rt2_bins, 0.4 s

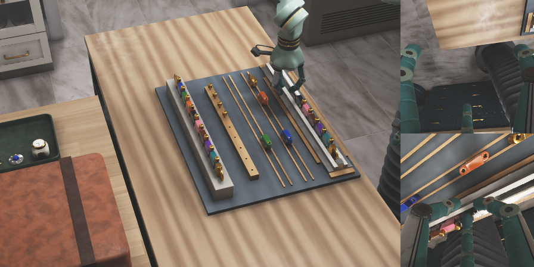R 375 -392 972, 0 0 -100, -99 -13 0, 23, tips 0 -20 146, 17 10 146, -16 10 146. L 518 152 1176, 0 0 -100, 0 -100 0, 142, tips 0 82 147, 71 -41 147, -71 -41 147. Base. Camera 1487 592 2136, -46 -57 -67, -77 64 -2

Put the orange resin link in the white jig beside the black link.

0 138 98 117 128 128 128 206 128 128 128 128 128 128 128 128 128 128 128 128 128 128 128 0 128 128 128 128 128 128 128 128 128 128 128 128
